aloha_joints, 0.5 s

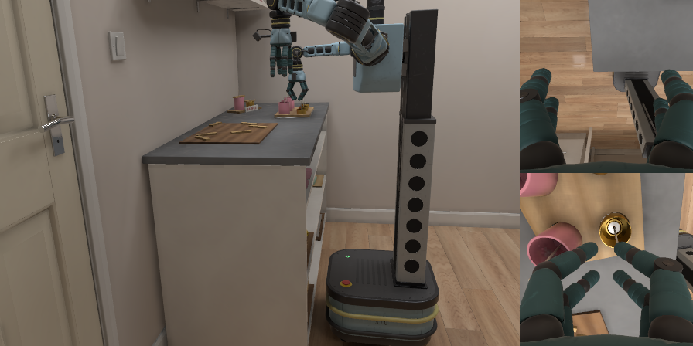R joints 66 90 -69 95 -90 87 16, 406 -512 923, 0 0 -100, -98 20 0, 16, tips 18 -16 131, 19 16 131, -19 16 131, -19 -16 131. L joints 144 75 -117 124 -64 104 -41, 349 290 1095, 0 0 -100, 0 -100 0, 112, tips 19 66 131, 19 -66 131, -19 -66 131, -19 66 131. Torso joints 672. Base. Camera 109 1744 1171, 21 -94 -27, -98 -21 -4
[2.520, 1.305, -2.043, 2.163, -1.124, 1.814, -0.715, 1.00, 0.019, 0.066, 0.131, 0.019, -0.066, 0.131, -0.019, -0.066, 0.131, -0.019, 0.066, 0.131, 1.157, 1.567, -1.203, 1.651, -1.572, 1.522, 0.280, 0.14, 0.018, -0.016, 0.131, 0.019, 0.016, 0.131, -0.019, 0.016, 0.131, -0.019, -0.016, 0.131, 0.672, 0.000, 0.000, 0.000]

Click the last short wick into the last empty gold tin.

[2.520, 1.305, -2.043, 2.163, -1.124, 1.814, -0.715, 1.00, 0.019, 0.066, 0.131, 0.019, -0.066, 0.131, -0.019, -0.066, 0.131, -0.019, 0.066, 0.131, 1.157, 1.554, -1.201, 1.638, -1.578, 1.523, 0.281, 0.15, 0.018, -0.017, 0.131, 0.019, 0.017, 0.131, -0.019, 0.016, 0.131, -0.019, -0.016, 0.132, 0.672, 0.000, 0.000, -0.001]
